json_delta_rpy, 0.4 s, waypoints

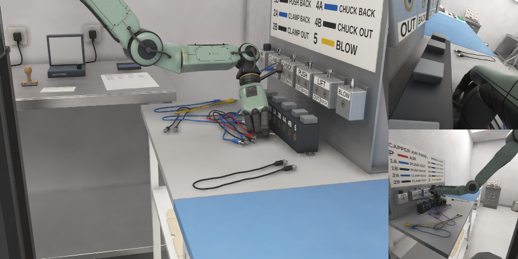R 678 -22 0, 23 -8 -97, -33 -94 0, 11, tips 22 35 129, 24 78 130, 8 52 90, -13 48 80. Base. Camera 219 -1326 477, 17 93 -32, 98 -18 -1

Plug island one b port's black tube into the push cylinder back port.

{"arm": {"position": {"x": -0.4, "y": -0.4, "z": -2.9}, "rotation": {"roll": 0.1, "pitch": 0.0, "yaw": 0.2}, "thumb": {"thumb_x": 0.0, "thumb_y": -0.7, "thumb_z": -0.1}, "index": {"index_x": 0.1, "index_y": -0.8, "index_z": 0.3}, "middle": {"middle_x": 0.0, "middle_y": -0.3, "middle_z": -0.1}, "ring": {"ring_x": 0.0, "ring_y": 0.3, "ring_z": -0.2}}}
